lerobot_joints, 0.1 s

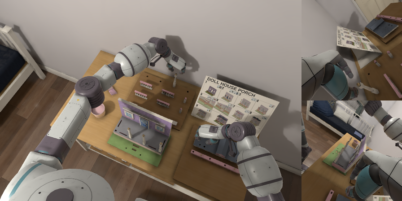R joints 51 75 -44 113 109 -70 -56, 513 -342 264, 0 0 -100, 11 99 0, 11, tips 22 36 153, 23 80 155, 9 55 93. L joints 89 6 -82 37 109 -59 -74, 907 -89 212, 21 -2 -98, 1 100 -2, 17, tips 22 -32 153, 23 -84 155, 9 -54 92. Torso joints 554. Base. Camera 79 -208 1441, 42 15 -89, 32 -95 0
{"right_j1.pos": 51.2, "right_j2.pos": 75.3, "right_j3.pos": -44.0, "right_j4.pos": 113.0, "right_j5.pos": 108.9, "right_j6.pos": -69.6, "right_j7.pos": -55.6, "right_grip.pos": 10, "right_thumb_x.pos": 21.8, "right_thumb_y.pos": 35.7, "right_thumb_z.pos": 153.3, "right_index_x.pos": 23.3, "right_index_y.pos": 80.3, "right_index_z.pos": 155.0, "right_middle_x.pos": 8.7, "right_middle_y.pos": 54.7, "right_middle_z.pos": 93.0, "left_j1.pos": 88.8, "left_j2.pos": 6.1, "left_j3.pos": -81.9, "left_j4.pos": 37.2, "left_j5.pos": 109.4, "left_j6.pos": -58.6, "left_j7.pos": -74.3, "left_grip.pos": 14, "left_thumb_x.pos": 21.6, "left_thumb_y.pos": -31.6, "left_thumb_z.pos": 153.1, "left_index_x.pos": 23.2, "left_index_y.pos": -83.6, "left_index_z.pos": 154.9, "left_middle_x.pos": 9.0, "left_middle_y.pos": -54.4, "left_middle_z.pos": 92.4, "t1.pos": 554.3, "forward.pos": 0.0, "left.pos": 0.0, "turn_left.pos": 0.0}

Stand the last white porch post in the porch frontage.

{"right_j1.pos": 51.2, "right_j2.pos": 75.3, "right_j3.pos": -44.0, "right_j4.pos": 113.0, "right_j5.pos": 108.9, "right_j6.pos": -69.6, "right_j7.pos": -55.6, "right_grip.pos": 9, "right_thumb_x.pos": 22.0, "right_thumb_y.pos": 35.3, "right_thumb_z.pos": 153.3, "right_index_x.pos": 23.3, "right_index_y.pos": 80.2, "right_index_z.pos": 155.0, "right_middle_x.pos": 8.7, "right_middle_y.pos": 54.8, "right_middle_z.pos": 92.6, "left_j1.pos": 87.2, "left_j2.pos": 5.1, "left_j3.pos": -81.2, "left_j4.pos": 35.1, "left_j5.pos": 108.9, "left_j6.pos": -58.0, "left_j7.pos": -76.2, "left_grip.pos": 11, "left_thumb_x.pos": 21.7, "left_thumb_y.pos": -35.2, "left_thumb_z.pos": 152.6, "left_index_x.pos": 23.2, "left_index_y.pos": -80.5, "left_index_z.pos": 154.4, "left_middle_x.pos": 8.9, "left_middle_y.pos": -54.4, "left_middle_z.pos": 92.3, "t1.pos": 554.0, "forward.pos": -0.1, "left.pos": 0.2, "turn_left.pos": 0.0}
